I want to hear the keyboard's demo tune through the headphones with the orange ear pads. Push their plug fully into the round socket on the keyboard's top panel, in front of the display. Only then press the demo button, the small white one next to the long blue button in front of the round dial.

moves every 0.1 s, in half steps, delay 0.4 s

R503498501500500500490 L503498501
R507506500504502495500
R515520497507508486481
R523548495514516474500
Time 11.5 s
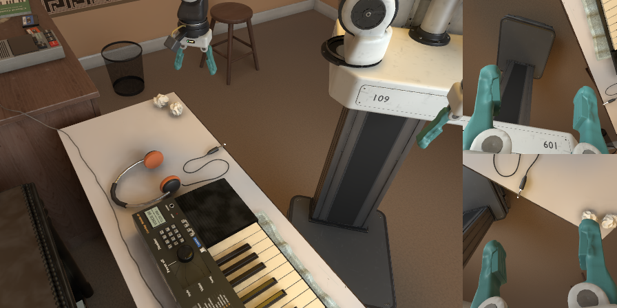C545 R481619435500600500402500520072e533509426 L586593344500600500402500520072e639503388

R531580492520524465491
R531602492526530464500 L500500500
R529608493529534467490
R527608494530534473500
R526606495532534479500
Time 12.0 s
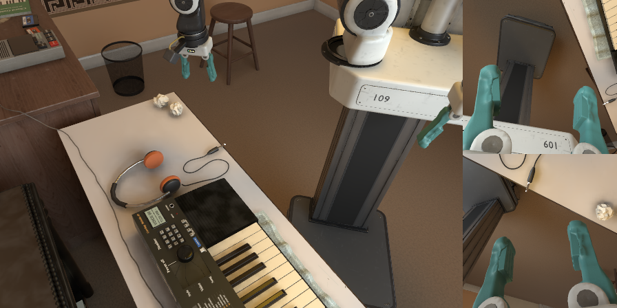C545 R485628434517598508406513531044e524515423 L586593344500600500402500520072e639503388

R521608496536534486500
R518608498539532491500
R513598498538526496500
R510580501534520501500
R507558500528514503500
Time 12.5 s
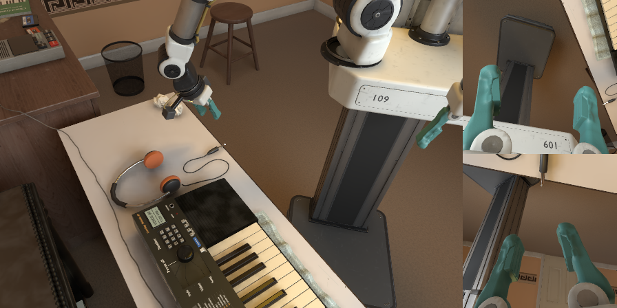C545 R491654433542588522422522559034e507536414 L586593344500600500402500520072e639503388

R504540499521508503500
R503524501512504504500
hold
hold
R501498502500500500500
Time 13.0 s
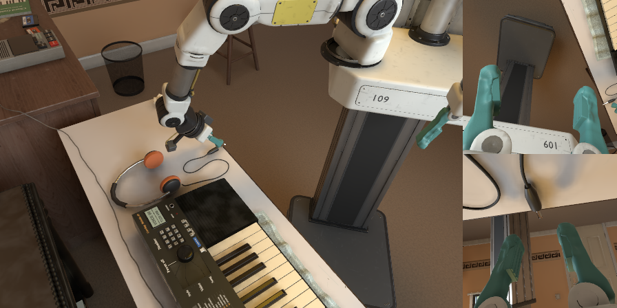C545 R493676433551577539437502577034e501566401 L586593344500600500402500520072e639503388

hold
hold
hold
hold
R503496501
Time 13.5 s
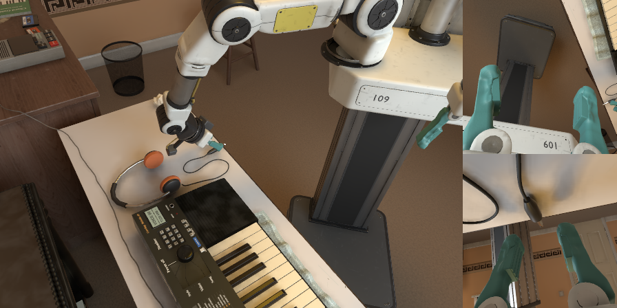C545 R493677433550576541437500578034e501567401 L586593344500600500402500520072e639503388

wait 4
R503502501
R503508501
R502510499
R499510498
R499510498
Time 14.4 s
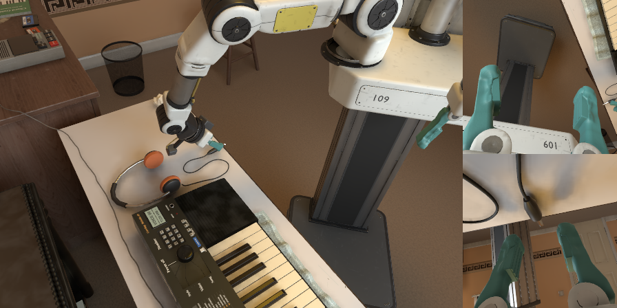C545 R493677433550576541437500578034e501567401 L586593344500600500402500520072e639503388

R502510499
R503510501
R503510501
R501510502
R501510502
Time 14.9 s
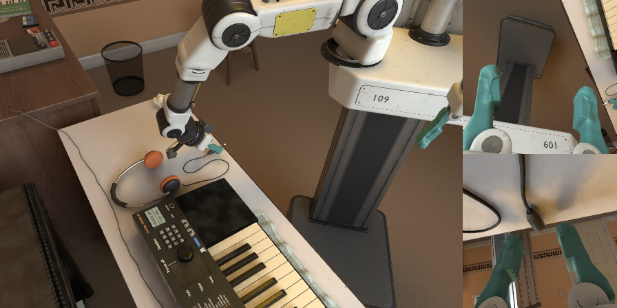C545 R493680432550576541437500578034e501570401 L586593344500600500402500520072e639503388

R501508502
R503508501
R503506501500498500500
R502506499
R501498502500500500500
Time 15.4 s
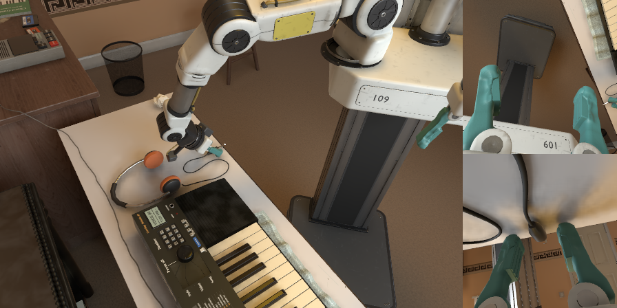C545 R493683432550576541437500578034e501573401 L586593344500600500402500520072e639503388

hold
hold
R502498499
hold
hold
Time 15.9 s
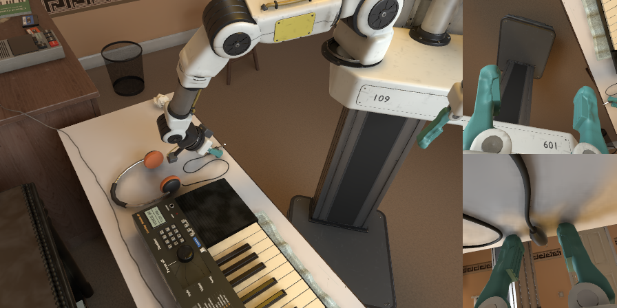C545 R493684432550576541437500578034e501574401 L586593344500600500402500520072e639503388

R501498502498500501466
hold
hold
hold
hold
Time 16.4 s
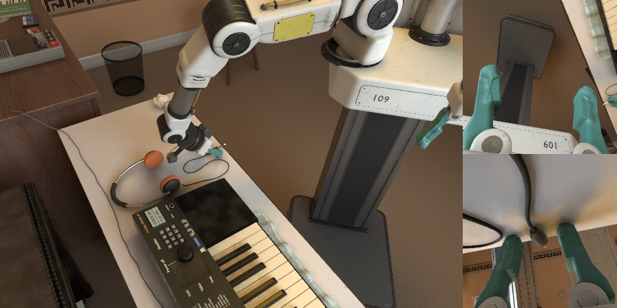C545 R493684432550576541437500578034e501574401 L586593344500600500402500520072e639503388

hold
hold
hold
hold
hold
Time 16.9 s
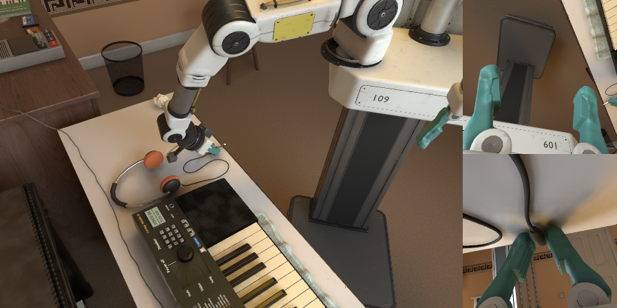C545 R493684432550577540437500578011e501574402 L586593344500600500402500520072e639503388

R498480494495502511500
R492460484488506522500
R484438465481510536500
R478424445475512545500
R471420426471508550500
R467424414469506551500
R466434405471502550500
R465442399469498551500
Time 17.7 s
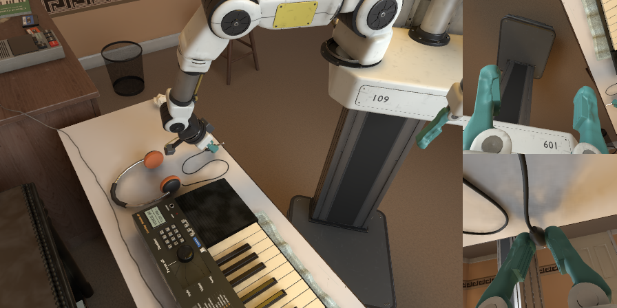C545 R490675427536588531441496581011e503554401 L586593344500600500402500520072e639503388

R466452393470496553500
R466458393470496553500
R467468395470496553500
R467478399467496552500
R471490404465496552500
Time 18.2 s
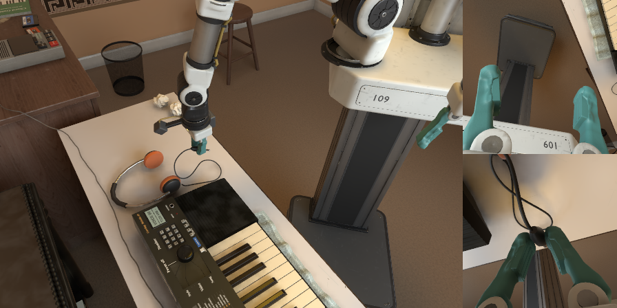C545 R482658404493600505445492583011e512531402 L586593344500600500402500520072e639503388

R475500414462496549500
R482510433465496542500
R489516454469498533500
R495518474475498524500
R500518486480498518500
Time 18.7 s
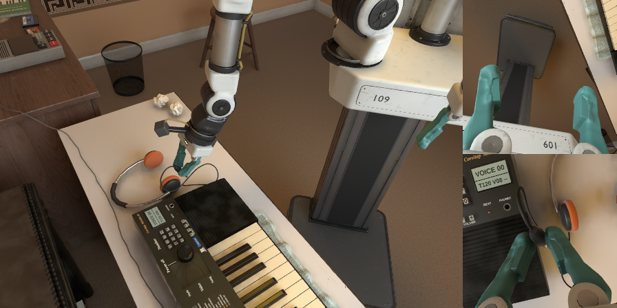C545 R474653381455587482447490584011e513531401 L586593344500600500402500520072e639503388

R501514494486498512500
R502510499492498505500
R503504501495498503500
hold
hold
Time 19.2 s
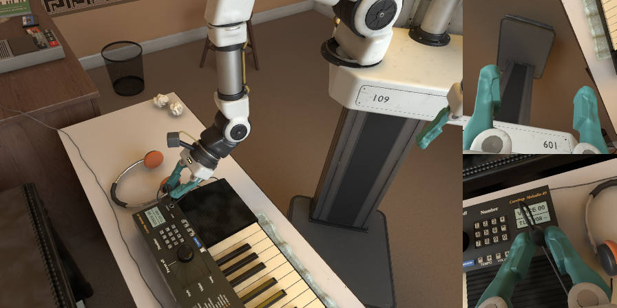C545 R471656369434564462447497585011e504546403 L586593344500600500402500520072e639503388

hold
R496498498
R493496493
R496496486
R505498482
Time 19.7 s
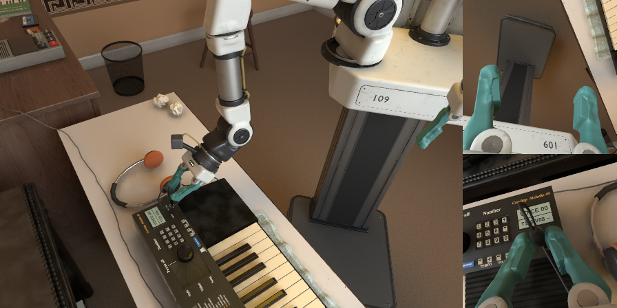C545 R471657369433562459446498584011e504548404 L586593344500600500402500520072e639503388

R515498483
R518496488
R512496504
R504496517
R495496525
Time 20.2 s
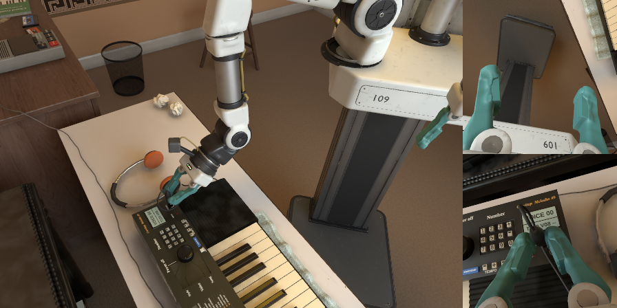C545 R471657366433562459446498584011e504548402 L586593344500600500402500520072e639503388

R492496524
R495498515
hold
R501498502
hold
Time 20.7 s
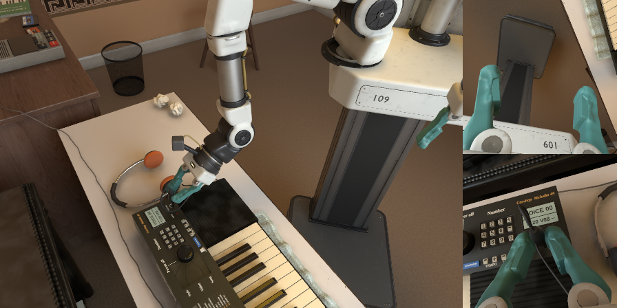C545 R471657368433562459446498584011e504547402 L586593344500600500402500520072e639503388

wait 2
R501498502
hold
R501502502
R501504502
R503508501
R503510501
R503510501
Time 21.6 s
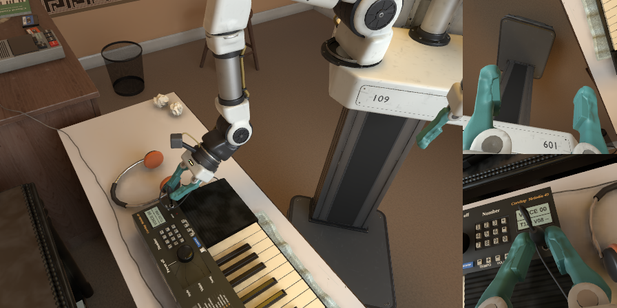C545 R471657369433562459446498584011e504548404 L586593344500600500402500520072e639503388

R501508502
R501508502
R502510503
R504512502
R503514501
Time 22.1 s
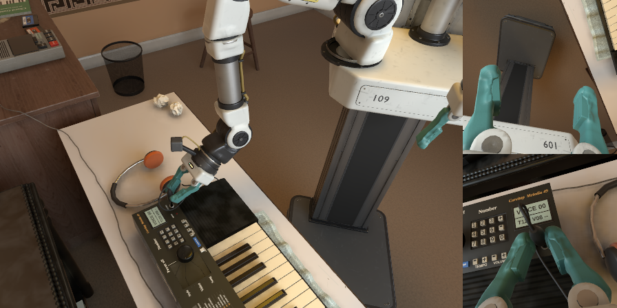C545 R470660369433562459446498584011e503550403 L586593344500600500402500520072e639503388

R501512502
R501512502
R501516502
R501516502
R501516502
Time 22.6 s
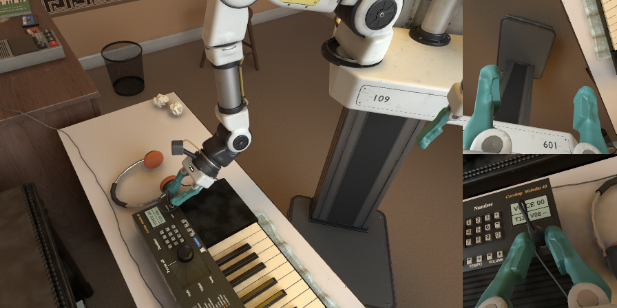C545 R471662369433561459446498584011e502553403 L586593344500600500402500520072e639503388

R501512502
R503512501
R503512501
R501512502
R501514502
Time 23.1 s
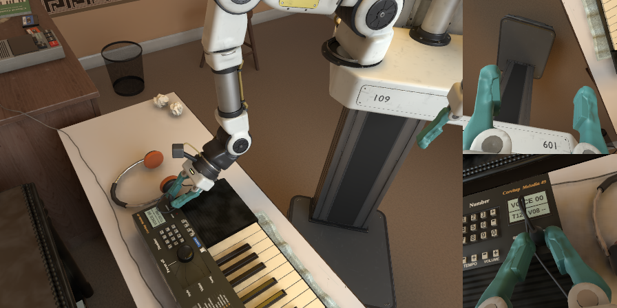C545 R471665369433561459446498584011e502556403 L586593344500600500402500520072e639503388

hold
hold
R501508502
R501502502502500496523
hold
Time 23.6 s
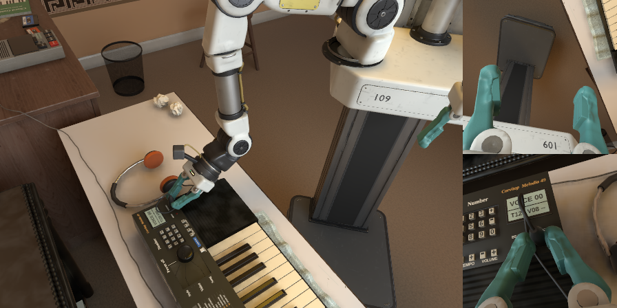C545 R471665369432560458446498584011e502557402 L586593345500600500402500520072e639503388

hold
hold
hold
R504500499502500499500
hold
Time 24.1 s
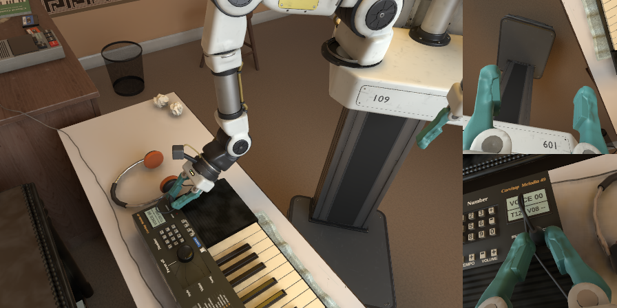C545 R471665370433561459446498584011e502556402 L586593344500600500402500520072e639503388

hold
hold
hold
R517492508
R534480516e500482512
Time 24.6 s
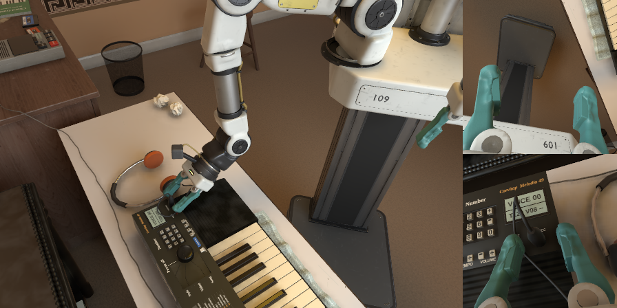C545 R470665370433562459447498585033e502556402 L586593344500600500402500520072e639503388

R550466525
R559456524499500498500
R568450513498496494500
R574448492497492488466
R565462457496484483500
R550478427495478482500
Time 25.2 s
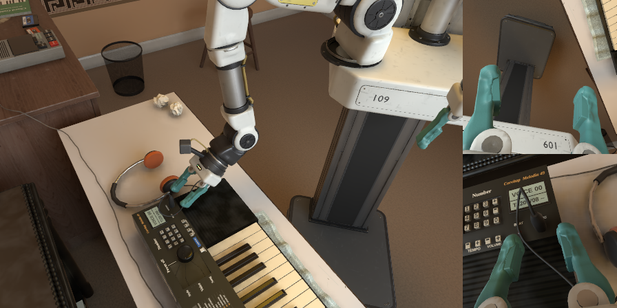C545 R477661373433562459446498584034e503550404 L586593344500600500402500520072e639503388

R529498406495476484500
R516510401493478486500e503510476
R504522404494484487500e498526475
R496530410497488488500e495534474
R492534426498490489500e495538474
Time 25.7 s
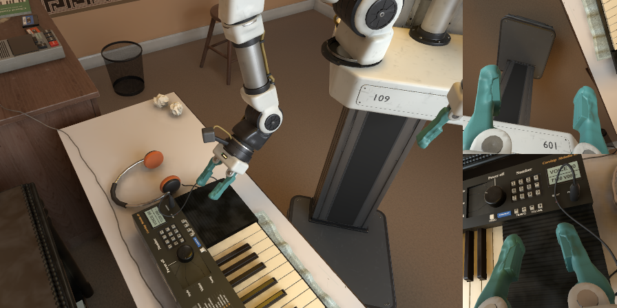C545 R492652364446568450437507578015e507541401 L586593344500600500402500520072e639503388

R491532446e493538483
R491528468498498497500e496534483
R493524483e496528491
R497514492
hold
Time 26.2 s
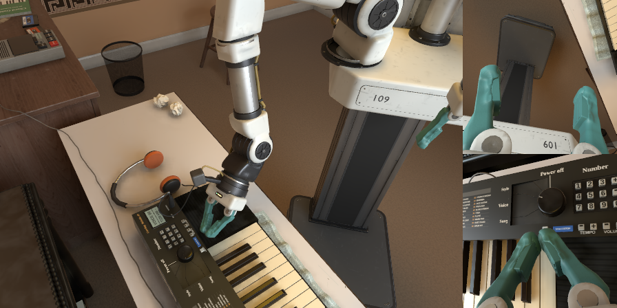C545 R491659342460571442430516569000e506549395 L586593344500600500402500520072e639503388

hold
hold
R501502504
R497506507
R499512506
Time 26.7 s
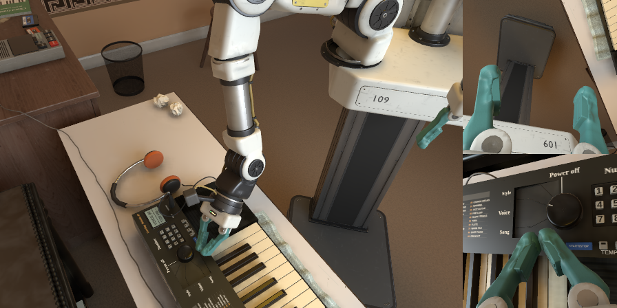C545 R490664338460571442430517569000e506553393 L586593344500600500402500520072e639503389

R501512504
R503508501
hold
R503492501
R503482501
R501480502
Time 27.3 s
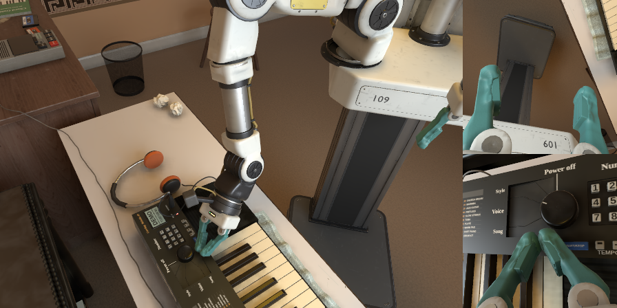C545 R490666339460571442430517569000e505555393 L586593344500600500402500520072e639503388

hold
hold
hold
hold
R506478506
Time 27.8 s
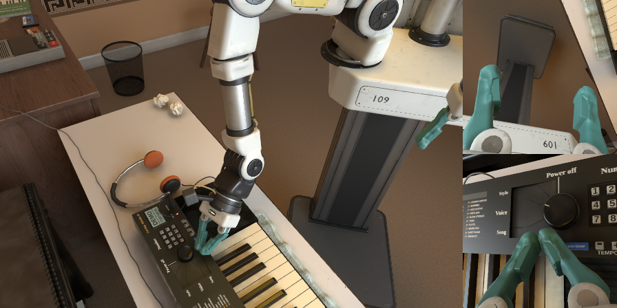C545 R489664339460571442430517569000e506552394 L586593344500600500402500520072e639503388

R512458514500498500540
R520438527500498500540
R526430540500500500540
R531434547500500500540
R532444546500500500540
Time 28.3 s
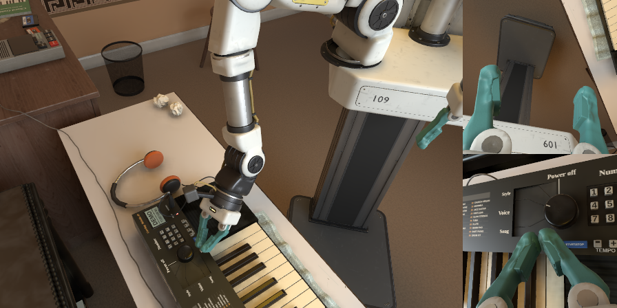C545 R490661339461571442430517569000e506551394 L586593344500600500402500520072e639503388

R527458537500500500540
R521472529500500500532
R513486516
hold
hold
